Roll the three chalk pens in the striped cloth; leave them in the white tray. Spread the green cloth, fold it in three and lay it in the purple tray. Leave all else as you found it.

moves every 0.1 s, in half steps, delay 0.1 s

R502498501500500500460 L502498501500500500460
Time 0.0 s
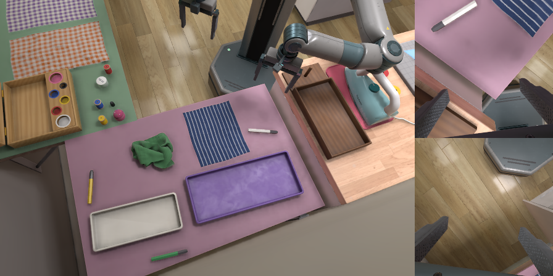C568 R502714460500600500591500460128e438657515 L580721400500600500409500540128e663669400

R498498496498506499460 L506494502500494500460e506490499
R492496484497514500460 L513488500500486500460e514472498
R480496463494532498460 L528474496500468500460e526460499
R467494441490550497460 L545460493500448500469
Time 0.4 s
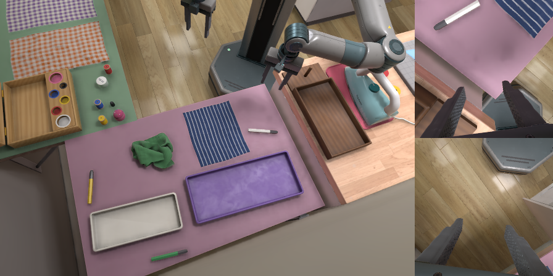C568 R501714459500600500590500457076e438657515 L580721400500600500407500538068e664667400

R455492420486568495500 L559448491500430500500
R448490409485578497500 L567442490500422500500
R446490405484582495500 L570440490500418500500
R444492404482582497500 L573440489500416500500e564452515
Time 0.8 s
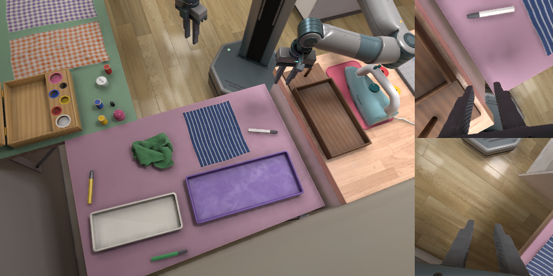C568 R494713445501600492567494426036e438658515 L590713399500600500400500499037e672661401

R443492403482582497500 L573440489500416500500e565442516
R443492403482582497500e507502480 L572438491500416500500e565442520
R443492403484582495500 L565444493500424500500
R443490403484582495500 L555450493500434500500
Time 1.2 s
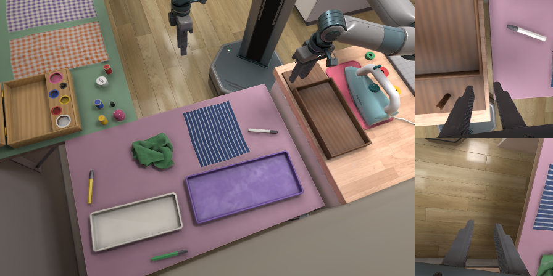C568 R484712429498599484527485405036e440658511 L602703397500600500411500454037e683653404

R441490402482582497500 L539464494500452500500
R440490403482584497500 L524478498500472500500
R443490408484578498500 L513490500500486500500
R449492418485572497500
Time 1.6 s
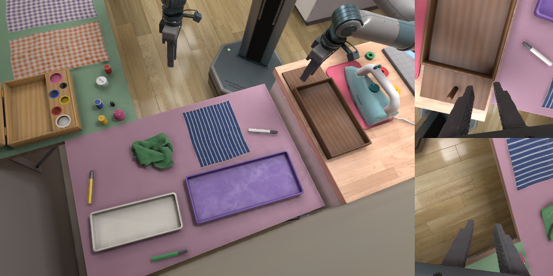C568 R475710413492597478481476405036e443658505 L608698396500600500427500432037e690649407

R459492437488556499500 L502498501
R473494460490538500500
R487496480494520501500
R495496494
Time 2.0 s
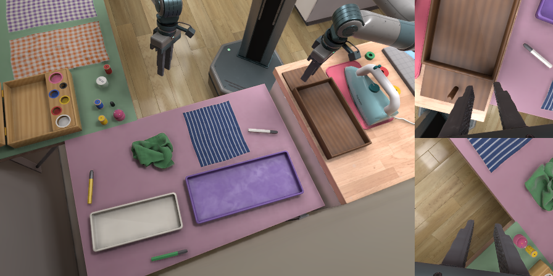C568 R469710403486596476453472417036e447658498 L608698395500600500428500431037e690649407

hold
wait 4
R502496504 L502496504
hold
hold
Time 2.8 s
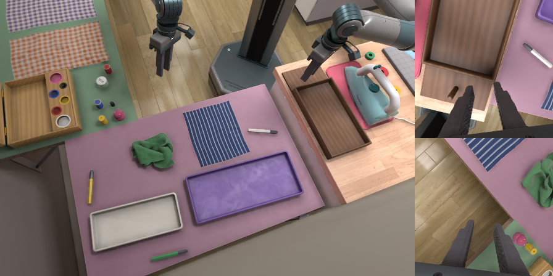C568 R468709402485596475451471418036e447658497 L608697396500600500428500431037e690649407

hold
hold
B501498501
B504494505
L498498503 B508489510
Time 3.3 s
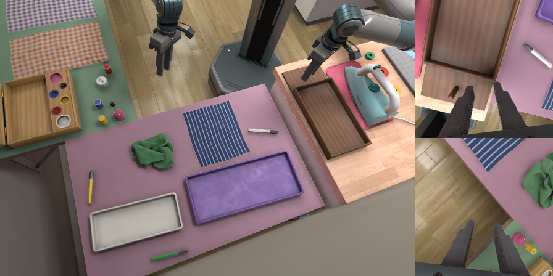C568 R468709402485596475451471418036e447658497 L608697396500600500428500431037e690649407

L496498502 B512483515
B517477519
B521471524
B525466528
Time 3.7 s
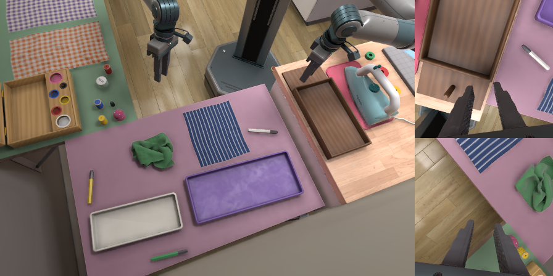C568 R466709394486596474455471416036e441658489 L606697394500600500431500428037e688649409

B528461532
B531457536
B534453540
B537449543
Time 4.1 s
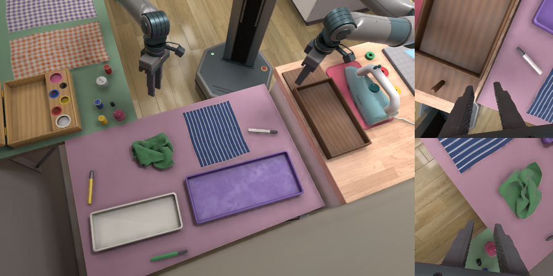C568 R462709380488596473462471412036e428658471 L601697391500600500437500422037e681649413

B540446545
B542444548
B544442550
B545441551
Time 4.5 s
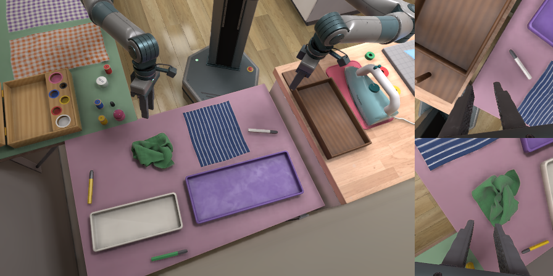C568 R457709353492596472475471408036e413658443 L594697385500600500449500414037e671649418

B546440551
B546439552
B546439552
B545440551
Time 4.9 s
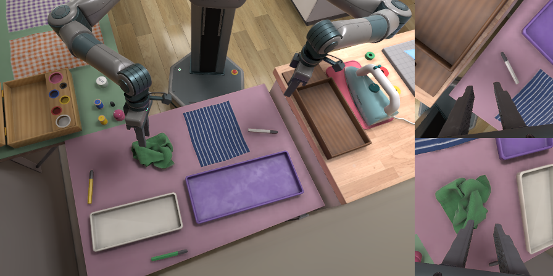C568 R457709326497596471490471405036e400658408 L587697378500600500463500407037e659649422

B544441550
B543443549
B541445547
B539448544
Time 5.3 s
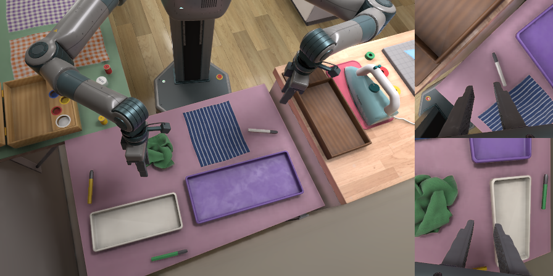C568 R461709300501596471503471404036e393658373 L582697370500600500476500403037e647649424

B536451541
B533456538
B529460535
B526464531
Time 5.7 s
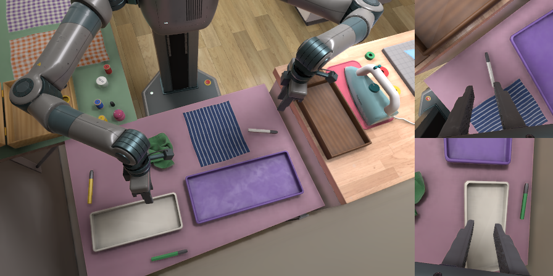C568 R467709279504596471514471405036e390658343 L579697363500600500488500401037e636649424

B523468526
B519474522
B514480517
B510485513
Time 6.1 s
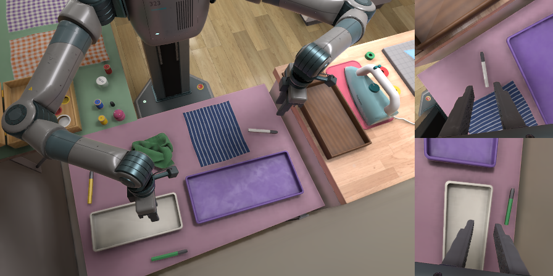C568 R472709267506596472521471407036e391658323 L577697359500600500495500400037e630649424

B506491507
hold
hold
hold
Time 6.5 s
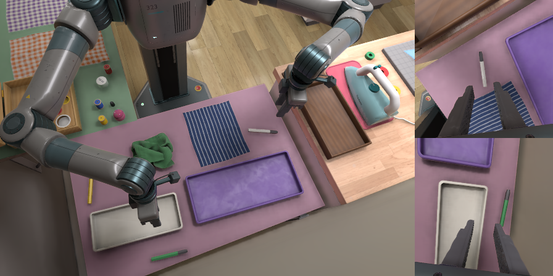C568 R473709264507596472523471407036e391658317 L577697358500600500497500400037e628648424

hold
hold
hold
hold
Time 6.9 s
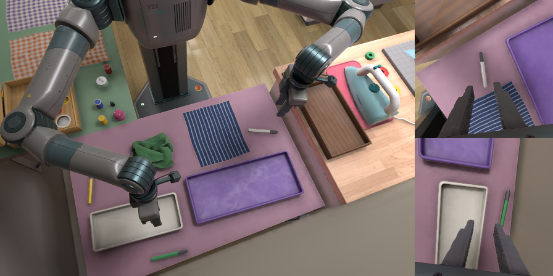C568 R473709264507596472523471407036e391658317 L577697358500600500497500400037e628649424

hold
R486504509502492501494 L498514503500500500494
R467512515502482504500 L498534503
R434524528505464506500 L495572504500502500500
